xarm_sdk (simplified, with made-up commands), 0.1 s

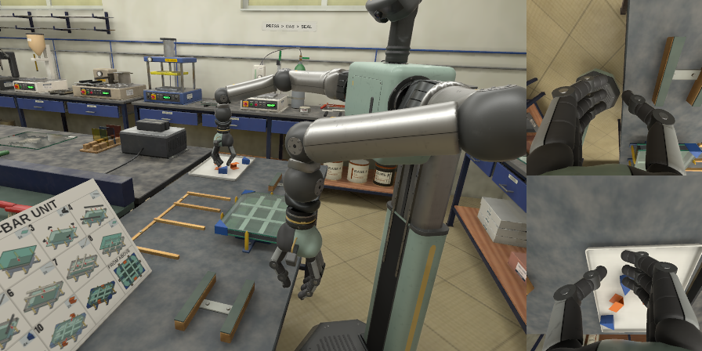R 531 -563 949, -1 0 -100, 94 -35 -1, 21, tips 0 -20 145, 23 19 146, 0 19 146, -23 19 146. L 409 374 991, -1 1 -100, 88 -48 -1, 22, tips 0 21 145, 23 -19 147, 0 -19 146, -23 -18 146. Base. Camera 576 930 1456, -15 -92 -36, -99 14 3
right.set_servo_cartesian([531.3, -562.7, 948.6, -179.4, -0.1, 69.7])
right.set_gripper_position(144)
right.move_thumb(0.0, -20.1, 144.9)
right.move_index(23.0, 18.6, 146.3)
right.move_middle(0.0, 19.0, 146.2)
right.move_ring(-23.0, 18.6, 146.4)
left.set_servo_cartesian([409.1, 373.6, 990.8, -179.5, -0.2, 61.6])
left.set_gripper_position(146)
left.move_thumb(0.0, 20.6, 145.2)
left.move_index(23.0, -18.6, 146.9)
left.move_middle(0.0, -18.7, 146.4)
left.move_ring(-23.0, -18.3, 146.4)
base.move(0.0, 0.0, 0.0)

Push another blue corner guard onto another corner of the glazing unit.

right.set_servo_cartesian([528.4, -612.6, 939.5, -179.8, 0.2, 49.7])
right.set_gripper_position(142)
right.move_thumb(0.0, -20.0, 145.0)
right.move_index(23.0, 18.9, 146.2)
right.move_middle(0.0, 19.1, 146.1)
right.move_ring(-23.0, 19.0, 146.5)
left.set_servo_cartesian([409.4, 373.6, 990.7, -179.6, -0.1, 61.6])
left.set_gripper_position(145)
left.move_thumb(0.0, 20.1, 144.4)
left.move_index(23.0, -18.1, 146.2)
left.move_middle(0.0, -19.1, 146.5)
left.move_ring(-23.0, -18.6, 146.5)
base.move(-0.2, -0.1, 0.0)
